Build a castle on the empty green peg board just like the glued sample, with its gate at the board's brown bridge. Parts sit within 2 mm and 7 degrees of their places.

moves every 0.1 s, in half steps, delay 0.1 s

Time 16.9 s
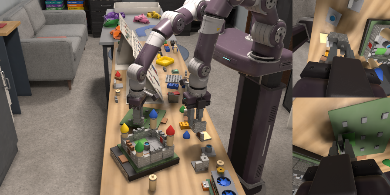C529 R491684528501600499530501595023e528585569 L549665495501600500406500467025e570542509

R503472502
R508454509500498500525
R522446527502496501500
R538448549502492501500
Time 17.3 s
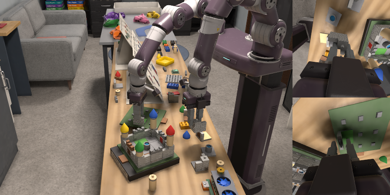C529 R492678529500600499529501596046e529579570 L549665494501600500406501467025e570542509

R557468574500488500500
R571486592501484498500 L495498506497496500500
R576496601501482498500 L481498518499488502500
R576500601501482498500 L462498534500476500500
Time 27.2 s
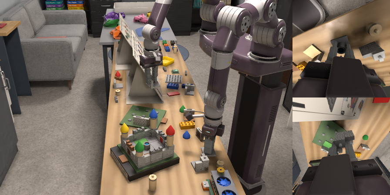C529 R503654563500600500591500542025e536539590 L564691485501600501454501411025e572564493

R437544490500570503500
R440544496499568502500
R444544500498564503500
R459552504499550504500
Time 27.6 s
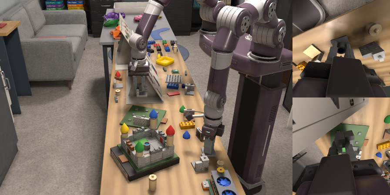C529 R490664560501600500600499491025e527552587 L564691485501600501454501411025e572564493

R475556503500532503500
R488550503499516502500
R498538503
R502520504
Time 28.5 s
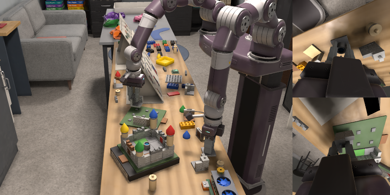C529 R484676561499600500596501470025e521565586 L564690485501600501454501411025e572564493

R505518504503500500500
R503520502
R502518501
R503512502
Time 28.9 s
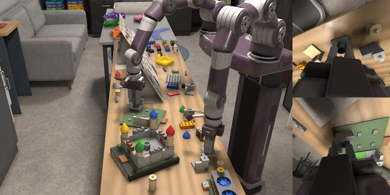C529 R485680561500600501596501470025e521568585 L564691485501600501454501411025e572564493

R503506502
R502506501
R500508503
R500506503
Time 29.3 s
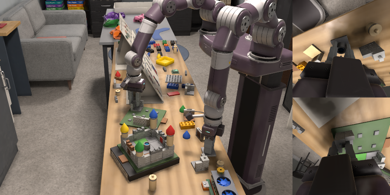C529 R485683561499600501596501470025e520570585 L564690485501600501454501411025e572564493

R502506501
R502504501
hold
hold
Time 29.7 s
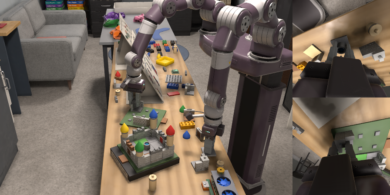C529 R485683561499600500596501470025e520571585 L564690485501600501454501411025e572564493

R500498500500500500500
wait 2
L502498501
R502498501
hold
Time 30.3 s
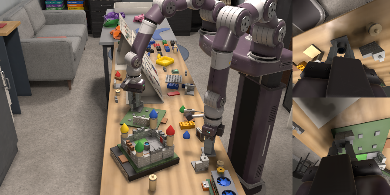C529 R485683561500600501596501470025e520571585 L564691485501600501454501411025e572564493

hold
hold
R502498501500500500512
hold
hold
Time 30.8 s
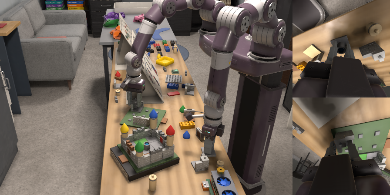C529 R485683561500600501596501470037e520571585 L564691485501600501454501411025e572564493

R502484501 L500488503
R502464501500500500497 L502470504
R502432501 L502446504
R500400500 L502422501
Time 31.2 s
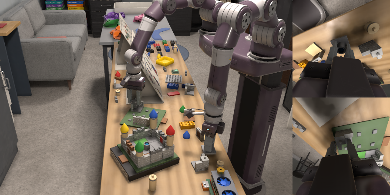C529 R485678561500600501596501470034e521568585 L564686485501600501454501411025e572561493

R502380501 L493418502
R502372501 L479430504501502498500
R503382500500498497500 L468452503501504498500
R504400498500496497500 L463474502500504500500
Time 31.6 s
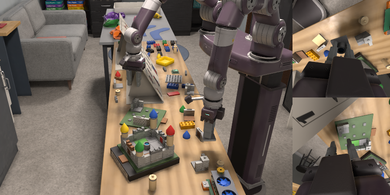C529 R485653560499600500596501471034e526550589 L561671485501600501453501412025e576547498

R519436492501484498500 L472488501
R540478480501470498500
R563514470501452498500
R582534465501438498500 L502498501
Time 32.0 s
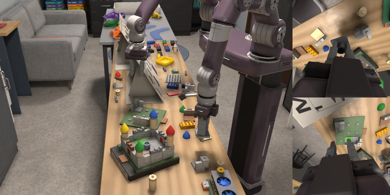C529 R491643557499600500599501487034e532541590 L556669485501600501452501412025e574546501

R591544464498430499500
R594550466498426499500
R594550473498426499500
R591550479498428499500
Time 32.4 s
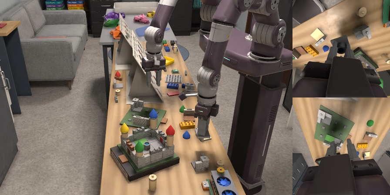C529 R510653549499600501592501538034e539542583 L556669485501600501452501412025e574546501

R591548487498428499500
R592550492498426499500
R590550498498426499500
R590550504500428497500
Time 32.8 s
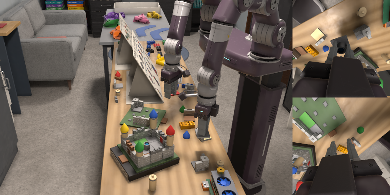C529 R530664546499600500559501581034e547545575 L556669485501600501452501412025e574546501

R584546509498432499500
R573542513498438499500
R557532514498452499500
R540522510498466499500
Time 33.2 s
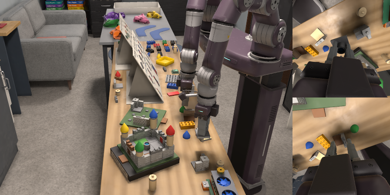C529 R546674548499600500514500599034e555550569 L556669485501600501452501412025e574546501

R522510507498482499500
hold
hold
R500498503500500500500
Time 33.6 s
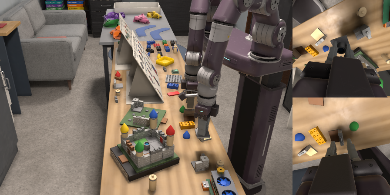C529 R550676549499600499502501600034e558552568 L556669485501600501452501412025e574546501

hold
R502502501500500500492
R500516500
R497530500
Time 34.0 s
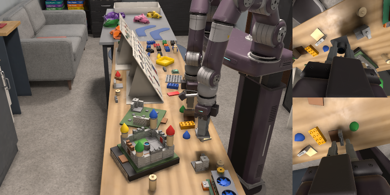C529 R550677549499600499502501600026e558553568 L556669485501600501452501412025e574546501

R499540502
R500540503498500499492
R500530503
R500518503
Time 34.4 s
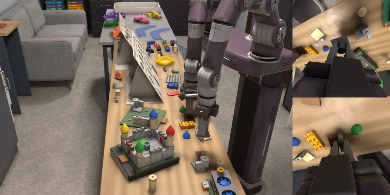C529 R550685549500600499502501600018e556560565 L556669485501600501452501412025e574546501

R502508501
hold
hold
R500498503500500500482
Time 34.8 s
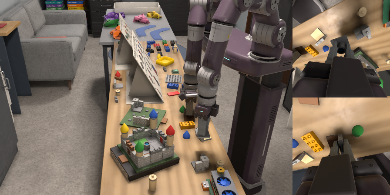C529 R550687548500600499502501600018e556562564 L556669485501600501452501412025e574546501

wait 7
R500498503
hold
hold
R500480503
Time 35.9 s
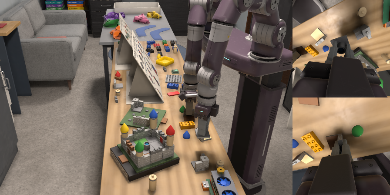C529 R550687549500600499502501600011e556562564 L556669485501600501452501412025e574546501

R502456501 L499498504500502500500
R499430502 L488496516
R497416508 L472494534500504500500
R485424529503502500500 L449490559500508500500
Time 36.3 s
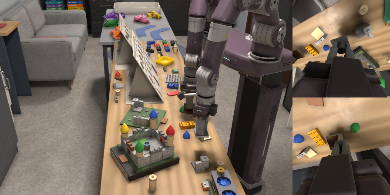C529 R550676549500600499502501600011e557555567 L554669487501600501451501413025e573546502

R471442551503504500500 L433488580499512502500
R456458574500508500500 L423488590499514502500
R448468591500510500500 L421488593502514501500
R444470599502512501500 L420488595502514501500
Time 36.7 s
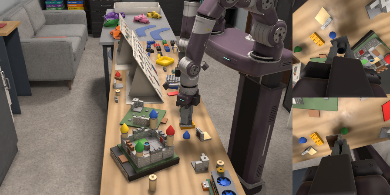C529 R542665561500600498506502600011e554542577 L539667503502600499444500417025e566545514

R443470600503512500500 L422488594502514501500
R444470599503510500500 L422486594502514501500
R448472591502510501500 L421488593503514502500
R460480572502508501500 L421496593503514502500
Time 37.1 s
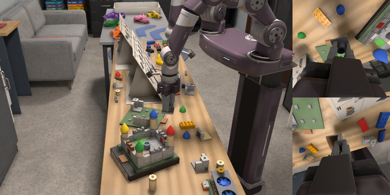C529 R530658581500600498514502599011e545535593 L522665522502600499435500424025e558547528

R474486550503506500500 L422508591502514501500
R488492526 L426522587502512501500
L434536576502510501500
L455550551502508501500
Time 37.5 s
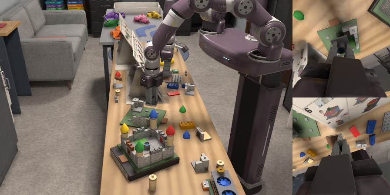C529 R524656590500600499518501598011e542532601 L505668541502600499429501430025e551555540

L475558529
L490552513
L499538502500502503500
L501518498
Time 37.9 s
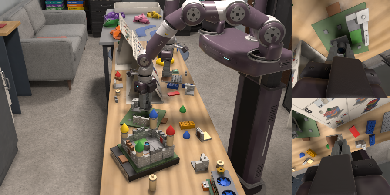C529 R524656590500600499518501598011e542532601 L500679547502600500427501432025e546569545

L504506498
hold
L503498500
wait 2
R502498497
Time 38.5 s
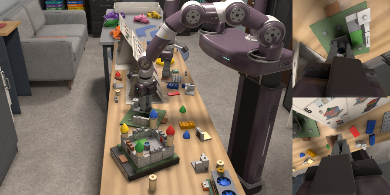C529 R524656590500600499518501598011e542532601 L500681547501600500426501433025e546570545

L502498497
hold
hold
hold
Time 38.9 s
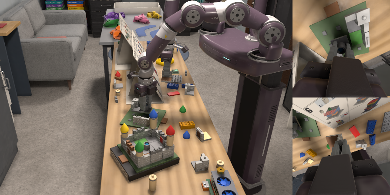C529 R524656590500600499518501598011e542532601 L500681546501600500426501433025e546570545

L497510498
L491522495500498500500
L491526495
L495522496
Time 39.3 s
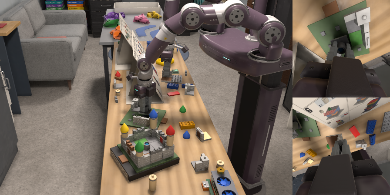C529 R525656590500600499518501598011e542532601 L499683546502600500427501432025e545574544

L498514499
L498508499
L498504499
L501506498
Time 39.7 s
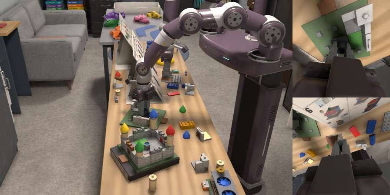C529 R524656590500600499518501598011e542532601 L498687546502600500427501432025e544578544

L501508498
L501506498
hold
L503502500500500500500
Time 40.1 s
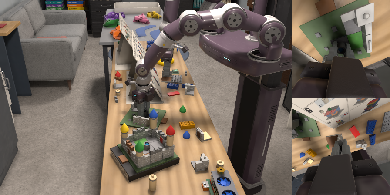C529 R525656590500600499518501598011e542532601 L498689545502600500427501432025e544579544

hold
hold
L501498498
hold
hold
hold
L503498500
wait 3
L503498500500500500510
hold
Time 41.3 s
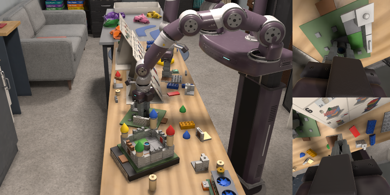C529 R524656590500600499518501598011e542532601 L498689545502600500427501432025e544579544

hold
hold
L500494500
L502474501
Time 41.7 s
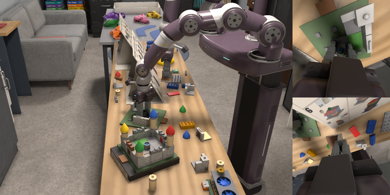C529 R524656590500600499518501598011e542532601 L498689545502600500427501432035e544579544

L506452499
L516434492500502500500
L532428482500504500500
L561442464500510500500
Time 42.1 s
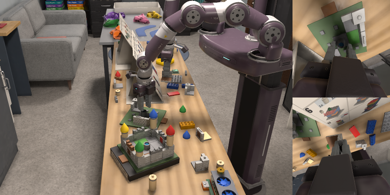C529 R524656590501600499518501598011e542532601 L500678544501600500426501433035e546570544

R504500495 L588464444501516498500
R503504480500502503500 L604484434501520498500
R498508460500504503500 L609500430500520497500
R487516435502506501500 L612512430498520499500
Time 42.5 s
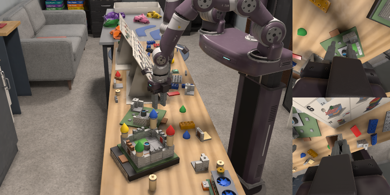C529 R525657587500600500519500598011e542533600 L518671533500600501418501442035e553554537

R473524416500508500500 L611518431498520499500
R452526415499510502500 L611520431500520497500
R432528425496510502500 L610520433500520497500
R426530446497510500500 L600518438498518499500
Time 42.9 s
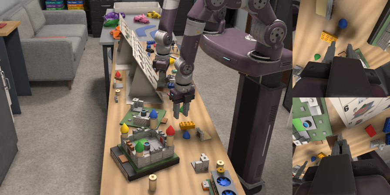C529 R517662570500600501525499597011e539540590 L541675518500600501411501455035e559550525

R430536466499508502500 L587516449498516499500
R452548483 L564510463500512497500
R475554493498502503500 L543506477501508498500
R491546498 L523504490
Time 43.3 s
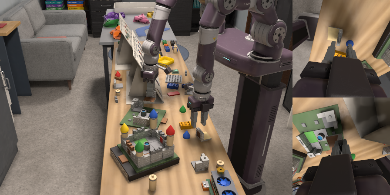C529 R504671563500600500529500596011e531552585 L557678508501600501407501464035e565551514

R499532502
R502516504 L503498502500500500500
hold
hold
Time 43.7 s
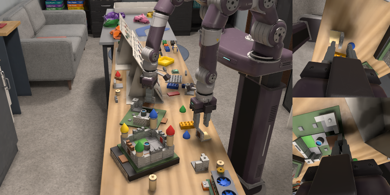C529 R503678563499600499530501595011e529559583 L558678508501600501406501465035e567551512

hold
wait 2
R500498503
hold
hold
